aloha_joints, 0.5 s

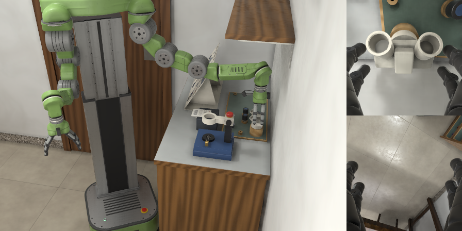R joints 14 -39 69 86 110 159 6, 373 -267 123, 0 0 -100, 0 100 0, 126, tips 18 -74 147, 18 74 147, -18 74 147, -18 -74 147. L joints 58 45 18 37 140 118 53, 404 710 122, 2 4 -100, -87 50 0, 109, tips 19 63 147, 18 -62 147, -18 -62 147, -18 62 147. Torso joints 842. Base. Camera 1801 -172 1155, -80 24 -54, 30 95 -1
[1.007, 0.781, 0.306, 0.644, 2.441, 2.068, 0.916, 0.87, 0.019, 0.063, 0.147, 0.018, -0.062, 0.147, -0.018, -0.062, 0.147, -0.018, 0.062, 0.147, 0.241, -0.675, 1.205, 1.508, 1.925, 2.777, 0.112, 1.00, 0.018, -0.074, 0.147, 0.018, 0.074, 0.147, -0.018, 0.074, 0.147, -0.018, -0.074, 0.147, 0.842, 0.000, 0.000, 0.000]

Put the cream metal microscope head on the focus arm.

[1.008, 0.800, 0.251, 0.632, 2.483, 1.990, 0.958, 0.87, 0.019, 0.063, 0.147, 0.018, -0.063, 0.147, -0.018, -0.063, 0.147, -0.018, 0.063, 0.147, 0.241, -0.675, 1.205, 1.508, 1.925, 2.777, 0.112, 1.00, 0.018, -0.074, 0.147, 0.018, 0.074, 0.147, -0.018, 0.074, 0.147, -0.018, -0.074, 0.147, 0.842, 0.000, 0.000, 0.000]
